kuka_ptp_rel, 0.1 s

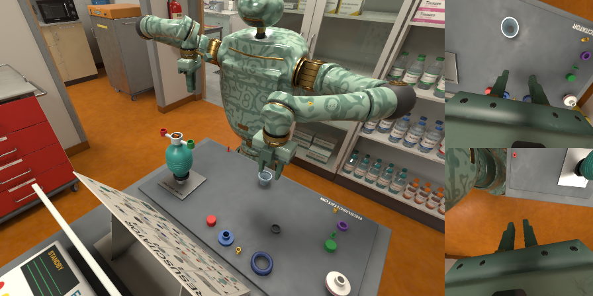R joints 125 43 -87 132 -100 113 -58, 333 -149 271, 0 0 -100, 94 34 0, 18. L joints 115 59 -104 109 135 -108 86, 456 297 171, -6 0 -100, -5 100 0, 42. Torso joints 288. Base. Camera 925 489 625, -62 -49 -61, -63 77 2

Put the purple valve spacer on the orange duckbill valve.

L: PTP_REL {A1 -1.05, A2 3.27, A3 -0.11, A4 0.40, A5 -1.38, A6 -0.19, A7 -2.75}
